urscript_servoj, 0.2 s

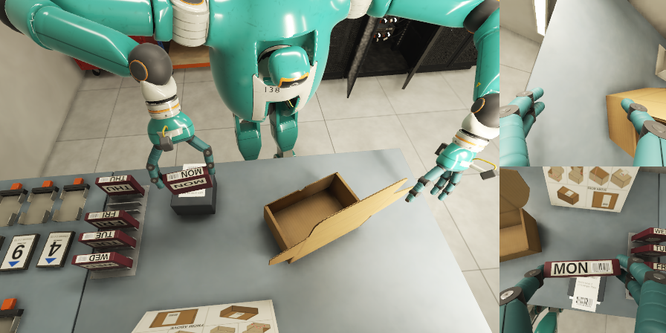R joints 93 105 -79 138 -96 69 -30, 378 -332 242, 41 -3 -91, -3 -100 2, 98, tips 0 -59 146, 12 56 147, -12 56 147. L joints 70 73 -69 96 -85 49 -49, 547 250 124, 34 -38 -86, 2 -91 41, 114, tips 0 66 145, 12 -65 147, -12 -65 146. Torso joints 485. Base. Camera 690 -252 717, -52 12 -85, 27 96 -3
servoj([1.6214, 1.8324, -1.3769, 2.4135, -1.6810, 1.2016, -0.5311]) # right
rq_move(58) # right
set_thumb([0.000, -0.059, 0.146]) # right
set_index([0.012, 0.056, 0.147]) # right
set_middle([-0.012, 0.056, 0.147]) # right
servoj([1.2254, 1.2745, -1.2050, 1.6760, -1.4856, 0.8558, -0.8586]) # left
rq_move(24) # left
set_thumb([0.000, 0.066, 0.145]) # left
set_index([0.012, -0.065, 0.147]) # left
set_middle([-0.012, -0.065, 0.146]) # left
set_torso([0.485])
set_base([0.000, 0.000, 0.0000])

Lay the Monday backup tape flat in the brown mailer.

servoj([1.6551, 1.6027, -1.3326, 2.3433, -1.6478, 1.3043, -0.4232]) # right
rq_move(87) # right
set_thumb([0.000, -0.049, 0.147]) # right
set_index([0.012, 0.047, 0.148]) # right
set_middle([-0.012, 0.048, 0.148]) # right
servoj([1.2247, 1.2754, -1.2044, 1.6765, -1.4848, 0.8550, -0.8596]) # left
set_index([0.012, -0.065, 0.146]) # left
set_base([0.000, 0.000, 0.0005])
